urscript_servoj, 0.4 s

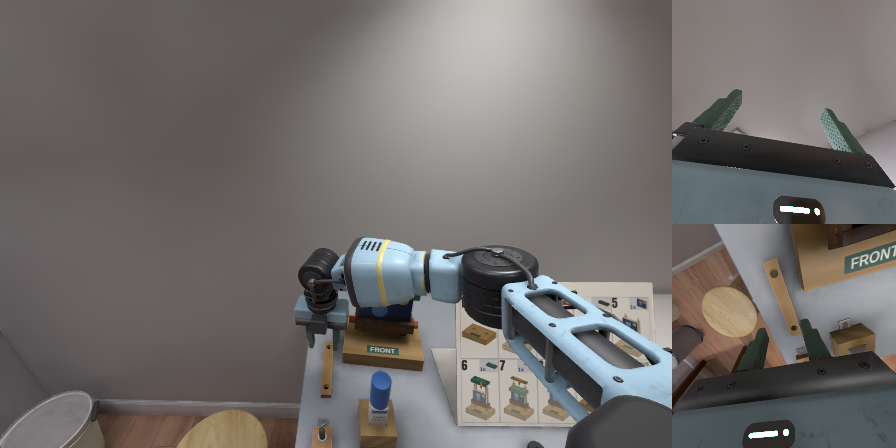R joints 91 29 -96 73 -95 78 78, 548 -198 104, -1 -1 -100, -55 -84 1, 46. L joints 105 31 -19 85 53 -78 50, 580 284 776, 93 -37 -4, 26 70 -66, 110. Torso joints 501. Base. Camera 119 -37 655, 81 -36 -46, -41 -91 0
servoj([1.5922, 0.5053, -1.6795, 1.2736, -1.6654, 1.3528, 1.3651]) # right
rq_move(149) # right
servoj([1.8360, 0.5412, -0.3250, 1.4840, 0.9305, -1.3539, 0.8770]) # left
rq_move(0) # left
set_torso([0.501])
set_base([0.000, 0.000, 0.0000])

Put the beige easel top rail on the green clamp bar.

servoj([1.5254, 0.4908, -1.6901, 1.1881, -1.6905, 1.2672, 1.1778]) # right
servoj([1.8356, 0.5415, -0.3244, 1.4834, 0.9313, -1.3533, 0.8760]) # left
